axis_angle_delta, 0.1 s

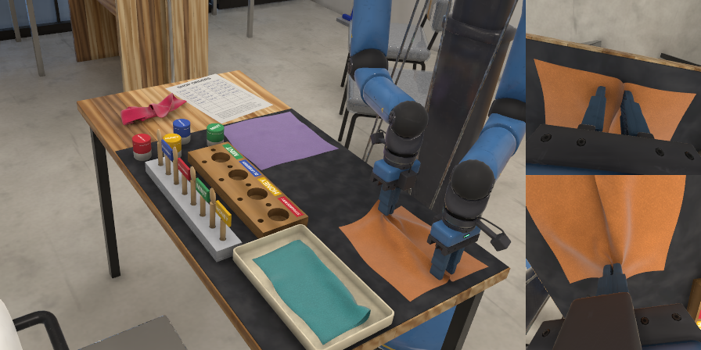R 345 107 53, 3 -1 -100, 98 -21 3, 2. L 380 283 14, 1 0 -100, 98 -21 1, 25. Base. Camera 1265 598 790, -60 -58 -56, -72 69 6

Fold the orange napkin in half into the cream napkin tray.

right gripper: 0.5
left position: 0.0 0.0 -0.2
base: 0.0 0.0 0.0
